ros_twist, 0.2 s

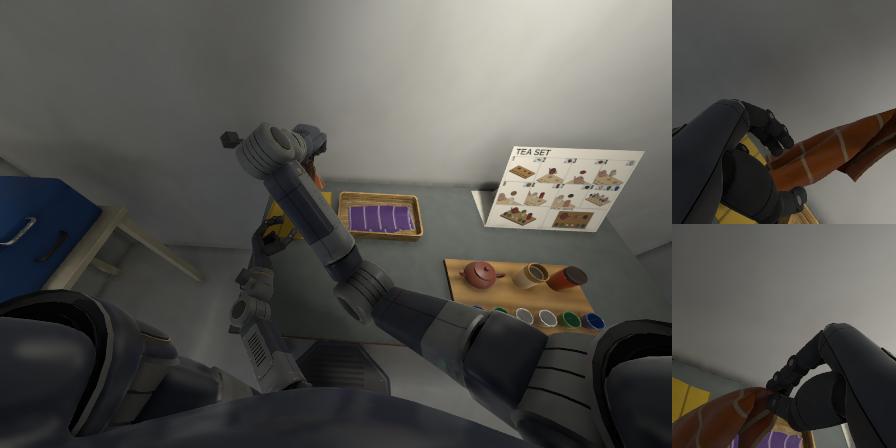R 559 98 357, 33 -8 -94, 91 -23 34, 0, tips 16 36 125, 23 49 125, 8 50 126, -10 43 56, -22 42 51. L 441 162 214, 78 -63 -3, -63 -78 -1, 40, tips 15 -19 124, 23 -74 125, 7 -74 125, -10 -40 66, -21 -39 59. Base. Head 3 56. Camera 102 4 740, 56 3 -83, 5 -100 0

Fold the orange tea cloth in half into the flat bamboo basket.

right_twist: {linear: {x: 0.019, y: 0.053, z: -0.020}, angular: {x: 0.00, y: 0.00, z: -0.25}}
right_gripper: {position: 0.000}
right_thumb: {thumb_x: 0.000, thumb_y: 0.000, thumb_z: 0.000}
right_index: {index_x: 0.000, index_y: 0.000, index_z: 0.000}
right_middle: {middle_x: 0.000, middle_y: 0.000, middle_z: 0.000}
right_ring: {ring_x: 0.000, ring_y: 0.000, ring_z: 0.000}
right_little: {little_x: 0.000, little_y: 0.000, little_z: 0.000}
left_twist: {linear: {x: 0.019, y: -0.020, z: 0.042}, angular: {x: -0.03, y: -0.03, z: 0.36}}
left_gripper: {position: 0.040}
left_thumb: {thumb_x: 0.000, thumb_y: 0.000, thumb_z: 0.000}
left_index: {index_x: 0.000, index_y: 0.000, index_z: 0.000}
left_middle: {middle_x: 0.000, middle_y: 0.000, middle_z: 0.000}
left_ring: {ring_x: 0.000, ring_y: 0.000, ring_z: 0.000}
left_little: {little_x: 0.000, little_y: 0.000, little_z: 0.000}
cmd_vel: {linear: {x: 0.000, y: 0.000}, angular: {z: 0.00}}
head: {pan: 0.00, tilt: 0.00}
